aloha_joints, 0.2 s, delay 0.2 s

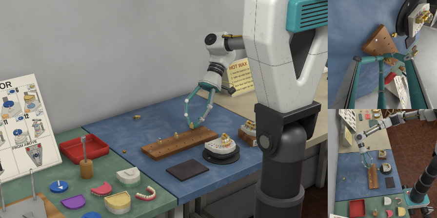R joints 52 36 -65 63 108 -79 -95, 553 -163 40, -25 65 -72, -22 69 69, 2, tips 0 -1 197, 9 4 199, -11 2 198. Torso joints 513. Base. Camera -753 878 869, 74 -52 -42, -58 -82 -1
[0.911, 0.636, -1.140, 1.099, 1.883, -1.383, -1.661, 0.01, 0.000, -0.001, 0.197, 0.009, 0.004, 0.199, -0.011, 0.002, 0.198, 0.513, 0.000, 0.000, 0.000]

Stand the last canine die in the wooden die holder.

[0.905, 0.625, -1.142, 1.080, 1.875, -1.379, -1.671, 0.00, 0.000, 0.002, 0.196, -0.002, -0.001, 0.194, 0.000, 0.000, 0.195, 0.513, 0.000, 0.000, 0.000]
